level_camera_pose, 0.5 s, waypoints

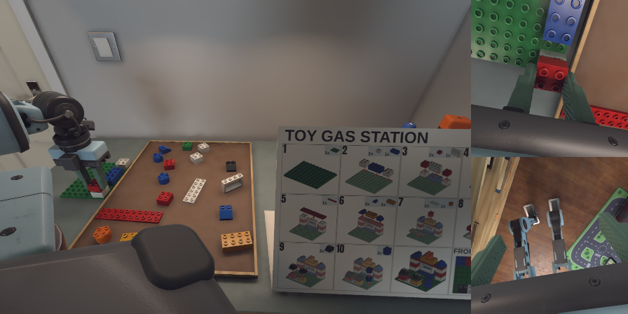R 249 247 -69, 0 100 0, 60 0 -80, 110. L -377 378 425, 0 100 0, 100 0 -6, 30. Base. Head 53 34. Camera 425, 0 57 82, 100 0 0
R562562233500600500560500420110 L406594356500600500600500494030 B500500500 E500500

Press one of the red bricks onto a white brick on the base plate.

L406596356500600500600500494001
